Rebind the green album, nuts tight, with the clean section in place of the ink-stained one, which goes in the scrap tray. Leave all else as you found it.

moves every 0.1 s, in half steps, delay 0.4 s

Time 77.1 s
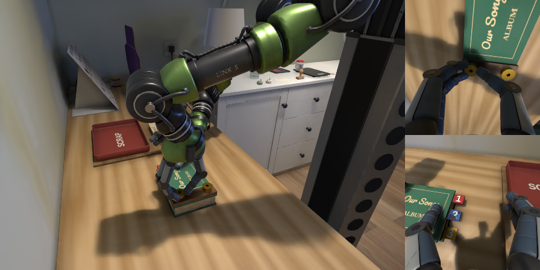C528 R476589395431556454440491579119t500431645i512568647m488568647e561501468 L490587351494600495586508551012t500515644i512485645m488486645e555492361

L496498500502358501500
L496498500502358501500
L496498498501358503500
R506518505 L496496498501358503500
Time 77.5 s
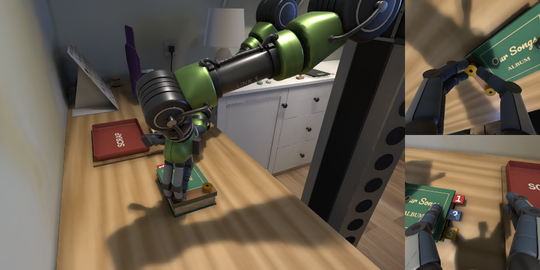C528 R476589395431556454440491579119t500431646i512568647m488568647e561501468 L490587351499600492522508597012t500515644i512485645m488486645e563496360

L499496497499362502500
L499494497501384503500t500490496i500508497m500508497
L500496500501412503500t500488496i500510497m500509497
L500498500501446503500t500487494i500511496m500511496
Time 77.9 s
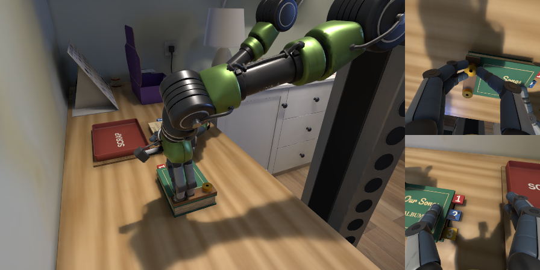C528 R476589395431556454440491579120t500431646i512568647m488568647e561501468 L489587351505600493446508584012t500515644i512485645m488486645e573500363

Lt500490496i500509497m500508497
hold
hold
L500500500
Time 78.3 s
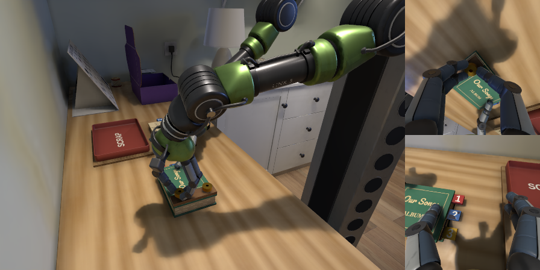C528 R476589395431556454440491579120t500431645i512568647m488568647e561501468 L489586351507600498405508530012t500515644i512484645m488486646e581501366

Rt500503501
L500496500
L502488501
L504484491500506500500
L508484473500518500500
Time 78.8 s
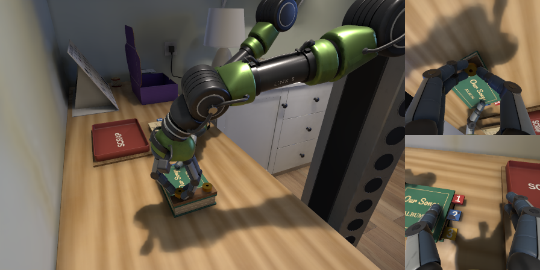C528 R476589395431556454440491579120t500431646i512568647m488568647e561501468 L489586351507600499402507519012t500515644i512484646m488486646e582502366

L514488447500536500500
L519492425500556500500
L523500409500574500500
L522508405500588500500
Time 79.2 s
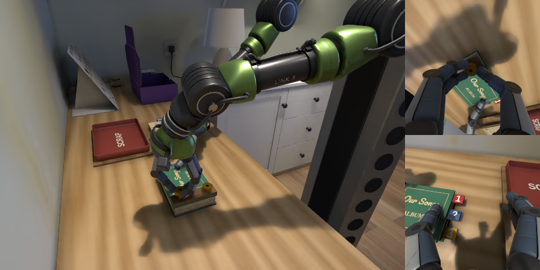C528 R476589395431556454440491579120t500431645i512568647m488568647e561501468 L489585350507600499402507521012t500515644i512484646m488486646e582502366

L518524418500598500500
Rt500503501 L511544443500602500500
L505560469500600500500t500489496i500510497m500510497
L501564487500590500500t500487495i500512496m500511496
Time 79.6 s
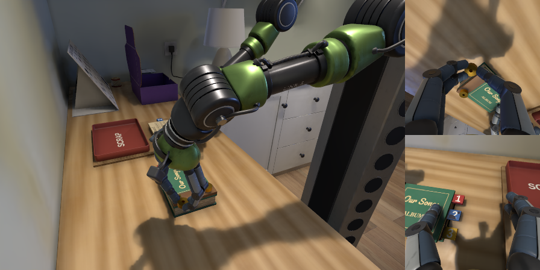C528 R476589395431556454440491580120t500431645i512568647m488568647e561501468 L492584338507600497414507550012t500515644i512484646m488486646e581501363

L501556498500574500500t500485494i500513495m500513495
L502540501500556500500
L501524503502538501500
L502512501
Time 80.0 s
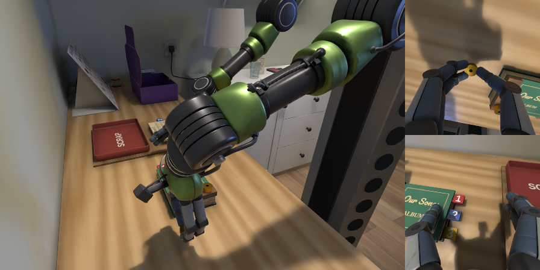C528 R476589395431556454440491579119t500431646i512568647m488568647e561501468 L494591329504600493453508588012t500515644i512484646m488486646e570498355

Lt500490497i500509497m500508497
Lt500491497
hold
Lt500490496
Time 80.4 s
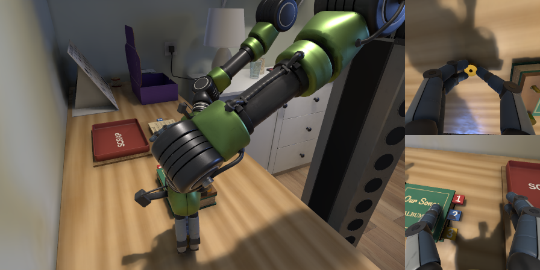C528 R476589395431556454440491579120t500431645i512568647m488568647e561501468 L494598329502600493483507598012t500515644i512485646m488486646e560492349

Lt500493497i500507498m500506498
Lt500497499i500502499m500502499
Lt500501500i500499500m500499500
Lt500502500i500498500m500498500
Lt500504500i500497500m500497500
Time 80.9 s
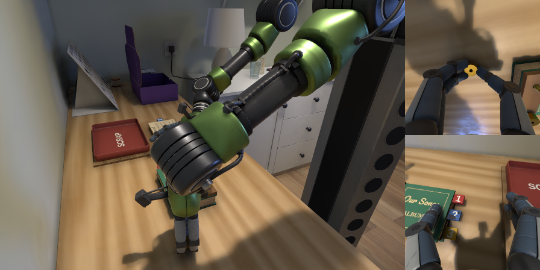C528 R476589395431556454440491580120t500431645i512568647m488568647e561501468 L494598329501600493485507599012t500515644i512484646m488486646e558492348

Lt500505500i500496500m500496500
Lt500515501i500487500m500486500
Lt500521501i500486500m500484500
Lt500522501
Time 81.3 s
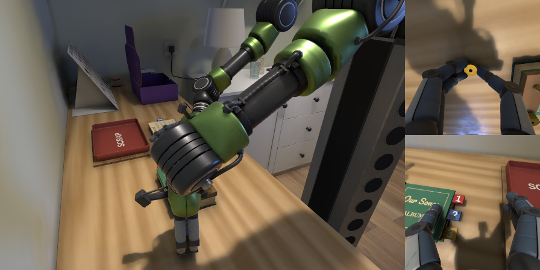C528 R476589395431556454440491579120t500431645i512568647m488568647e561501468 L494598329501600493484507599015t500516644i512482646m488484646e558492348

Lt500518500m500493500
Lt500513500
hold
Lt500505501
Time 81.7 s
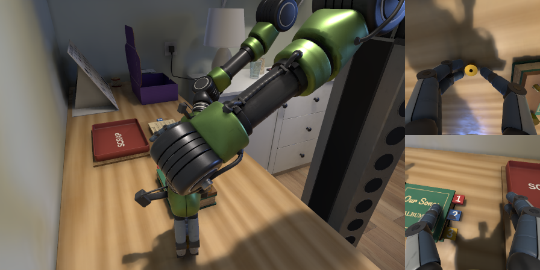C528 R476589395431556454440491579120t500431645i512568647m488568647e561501468 L494598329501600493484507599035t500526644i512473646m488474646e558492348

Lt500502501
Lt500500502
Lt500499502
Lt500498501
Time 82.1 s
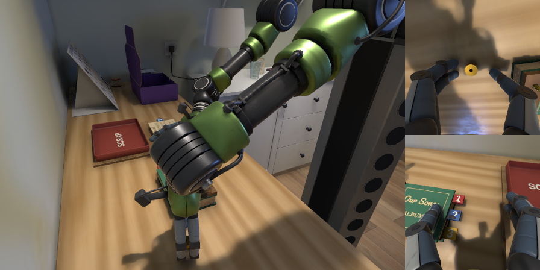C528 R476589395431556454440491580120t500431645i512568647m488568647e561501468 L494598329501600494484506599057t500541644i512467646m488467646e558492348

Lt500497501
Lt500496501
Lt500495500
Lt500494500
L501504498496500500500t500493500
Lt500493500
Lt500493500
hold
L503504499
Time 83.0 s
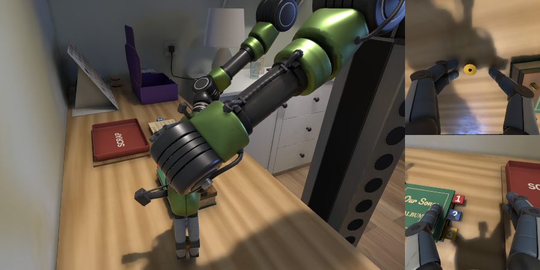C528 R476589395431556454440491580120t500431645i512568647m488568647e561501468 L494598329501600494485506599054t500539646i512467646m488467646e558492348

L503502499498502499500
L503494499498514499500t500497499
L503486499498530499500
L502476501500556500500t500500499
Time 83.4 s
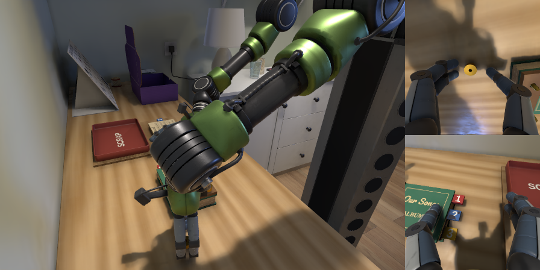C528 R476589395431556454440491580120t500431645i512568647m488568647e561501468 L494597329501600493485507599049t500533646i512467646m488467646e559492349

Rt500504501 L500468500500580500500t500503500
L500462500500602500500
L502460501498614499500
L502460501498622499500
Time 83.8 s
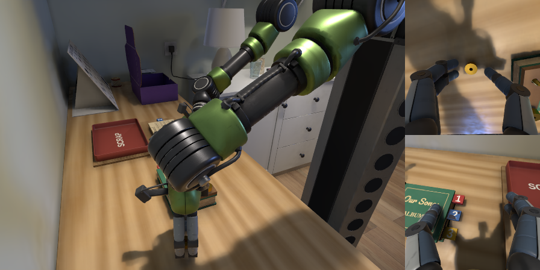C528 R476589395431556454440491579120t500431645i512568647m488568647e561501468 L494596329500600493494507600046t500530645i512467646m488467646e559492349

Rt500503502 L502460501499624497500t500501500
L503458504501626498500
L505460509501626498500
L507464519501626498500
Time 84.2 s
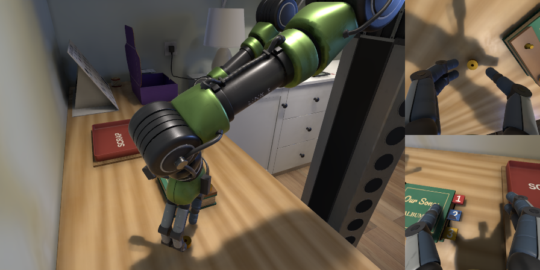C528 R476589395431556454440491579119t500431645i512568647m488568647e561501468 L494591329496600493548508587049t500533645i512467646m488467646e556490349

L511470527499628497500
L514480535498628499500
Rt500503501 L518488542498628499500
L518494546498626499500
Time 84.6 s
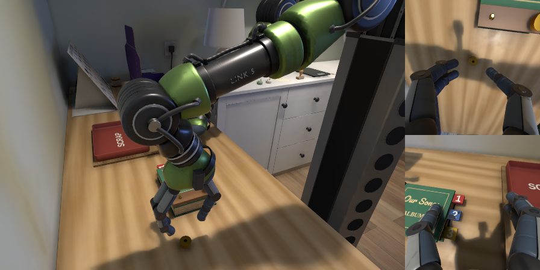C528 R476589395431556454440491579120t500431646i512568647m488568647e561501468 L494584329492600498594508534050t500534645i512467646m488467646e555491352

L518498546498626499500
L518500546498626499500
Rt500503500 L518500546501628498500
L518500546501628498500
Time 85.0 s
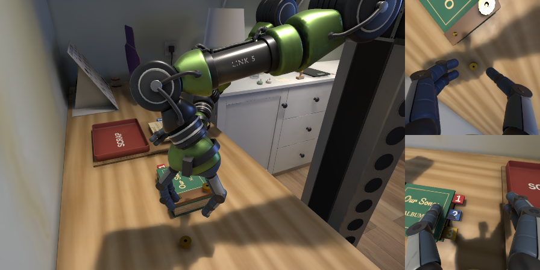C528 R476589395431556454440491579120t500431646i512568647m488568647e561501468 L496581335492600503593508464050t500534645i512467646m488467646e562495360

L518500546500628500500
L518500546499626502500
L518500546499626502500
L517502543500626500500
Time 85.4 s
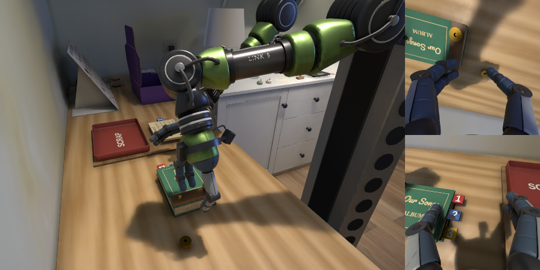C528 R476589395431556454440491580120t500431645i512568647m488568647e561501468 L499581343497600507546508412050t500534645i512467646m488467646e573500366

Rt500504502 L515504538500626500500
L512506532499616502500
L511506525499600502500
L509506519499578502500
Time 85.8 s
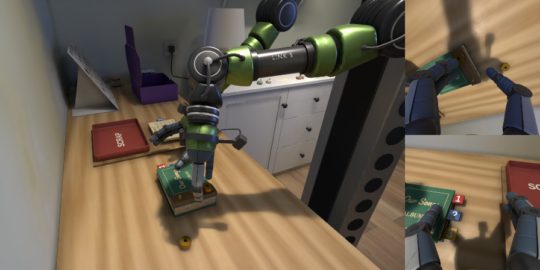C528 R476589395431556454440491580120t500431645i512568647m488568647e561501468 L502581350502600508477508403050t500534645i512467646m488467646e587502369

L507504514499556502500
L505504509499534502500
hold
hold
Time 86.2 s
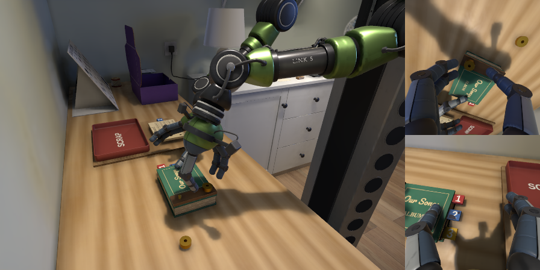C528 R476589395431556454440491580120t500431645i512568647m488568647e561501468 L504582356506600505424508436050t500534645i512467646m488467646e597503370

L500500500
hold
hold
hold
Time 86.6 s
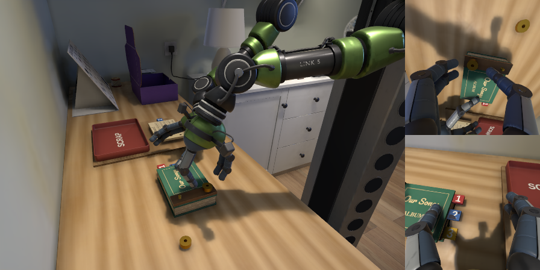C528 R476589395431556454440491580120t500431645i512568647m488568647e561501468 L505582357506600503412507452050t500534645i512467646m488467646e600503370

L500522500t500492500i500508500m500508500
L499540502503500499500t500488500i500511500m500511500
L499540502t500488500i500511500m500511500
Lt500488500i500511500m500511500
Lt500489500i500511500m500511500
Lt500498500i500501500m500501500
L503502499500498500500t500489496i500508498m500508498
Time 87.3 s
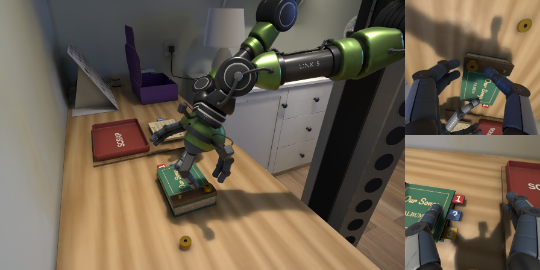C528 R476589395431556454440491580120t500431645i512568647m488568647e561501468 L505585357506600503412507452039t500528645i512472646m488472646e599503370

L503502499500496500500t500480490i500516494m500515494
L501502498500494500500t500473485i500522491m500521491
L503500499500492500500m500518492
L503500499500488500500t500475487i500522491
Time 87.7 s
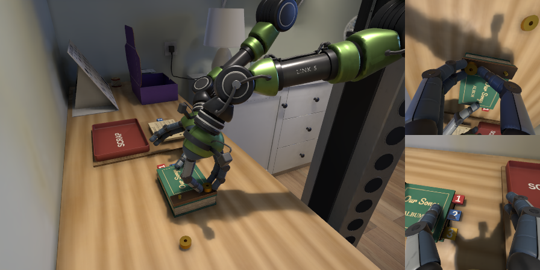C528 R476589395431556454440491580120t500431645i512568647m488568647e561500468 L504587357506600504412507452017t500517646i512482647m488483646e598503370

L503498499500480500500
L503498499498470499500
L503498499500460500500
L504500500500446500500
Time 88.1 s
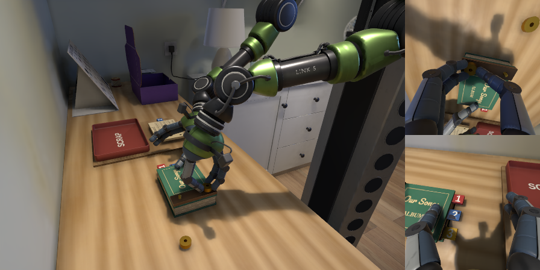C528 R476589395431556454440491579120t500431645i512568647m488568647e561501468 L504588357506600504414507450011t500514643i512483646m488487645e597503370

L504500500500434500500
L504500500500418500500
L504498500500406500500
L506500501500388500500
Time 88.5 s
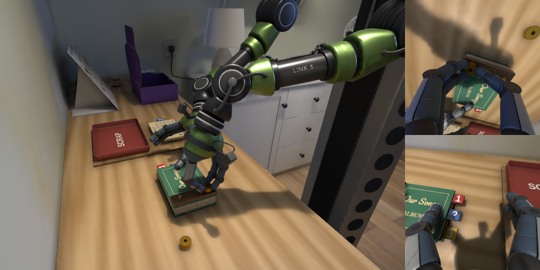C528 R476589395431556454440491579120t500431645i512568647m488568647e561501468 L504588357506600505422507438011t500514643i512484646m488487645e596503370

L506500501500376500500
L505500503498366499500
L505498503499364497500
L505498504499362497500
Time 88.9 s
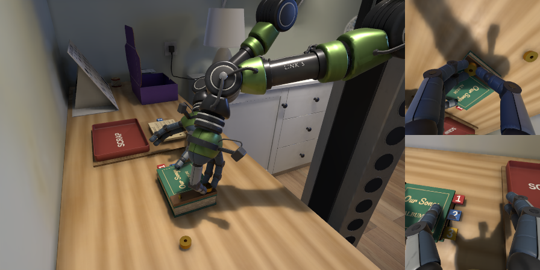C528 R476589395431556454440491579119t500431646i512568647m488568647e561501468 L505588357503600507453508412011t500514643i512485646m488487645e593503370

L505498504501362498500
L504498506501362498500
L504498506501362498500
Rt500503501 L501498507501362498500
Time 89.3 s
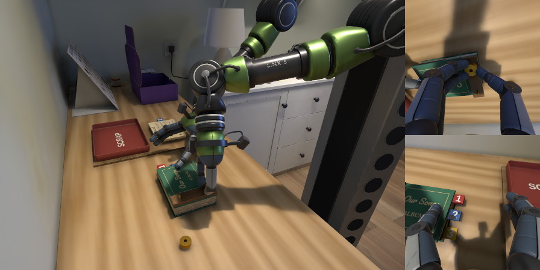C528 R476589395431556454440491579119t500431646i512568647m488568647e561501468 L505588356497600507522508403011t500514643i512485646m488487645e584502370

L501498507501362498500
L499498506501362498500
L498498508501362498500
L497498507503362499500
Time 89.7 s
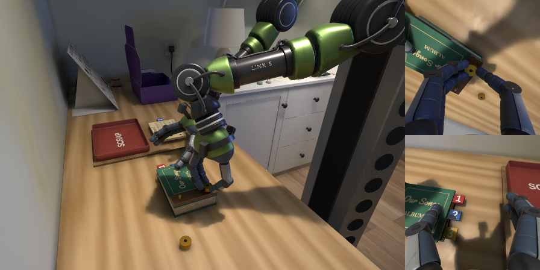C528 R476589395431556454440491579119t500431646i512568647m488568647e561501468 L506588357493600504584508446011t500514643i512485646m488487645e576500369

L495498506502362501500
L496498505502362501500
L494498504502362501500
Rt500502501 L494498504502362501500
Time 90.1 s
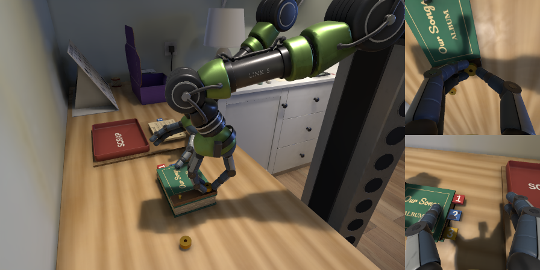C528 R476589395431556454440491579119t500431646i512568647m488568647e561501468 L506588357492600497598508519011t500514643i512485646m488487645e573500366

L493498501502362501500
L493498501502362501500
Rt500503501 L494500499502362501500
L494500499501362503500
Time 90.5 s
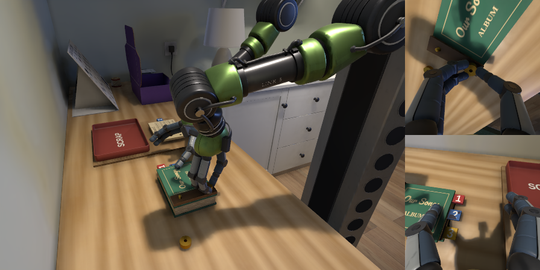C528 R476589395431556454440491580119t500431646i512568647m488568647e561501468 L506588358496600493557508582011t500514643i512485646m488487645e577501365

L495498497501362503500
L495498497501364503500
L497498496501368503500
L497500496501388503500
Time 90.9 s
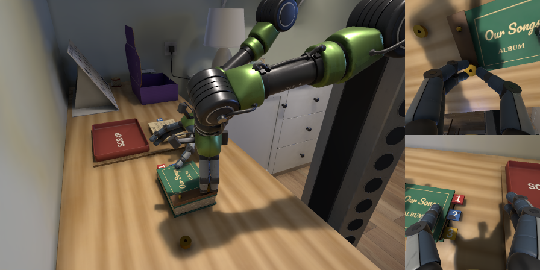C528 R476589395431556454440491580120t500431645i512568647m488568647e561501468 L505588358502600492484508598011t500514643i512485646m488487645e585502367

L499500497501412503500
L498500499499446502500
hold
hold
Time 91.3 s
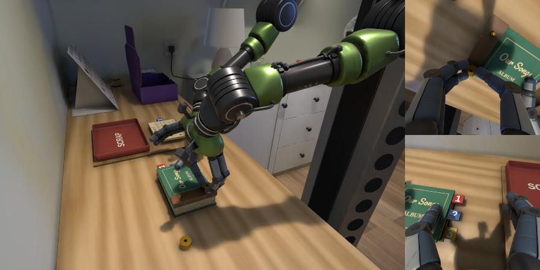C528 R476589395431556454440491580120t500431645i512568647m488568647e561501468 L505587358507600496420508559011t500514643i512485646m488487645e594503369

Lt500477488i500521490m500518492
Rt500503501
hold
L500498500500504500500t500488495i500511496m500509497
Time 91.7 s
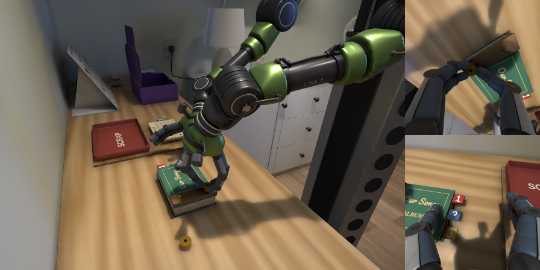C528 R476589395431556454440491580120t500431645i512568647m488568647e561501468 L504587358507600499403508524011t500514643i512485646m488486645e597503370

L500496500500508500500t500499500i500501500m500501500
L502494501500534500500t500501500i500499500m500499500
L502494501500572500500t500502500i500498500m500497500
L502496501500608500500t500503499i500497499m500496499
L501496503500632500500t500503499i500496499
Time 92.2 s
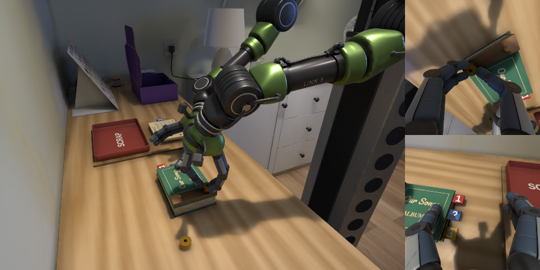C528 R476589395431556454440491580119t500431645i512568647m488568647e561501468 L504587358507600498403508524012t500514644i512485646m488486645e597503370

L501498503502642501500i500497500m500497500
L503498504502646501500
L504498502503646499500t500502501i500498501m500497501
L504498502503646499500t500503502m500497501
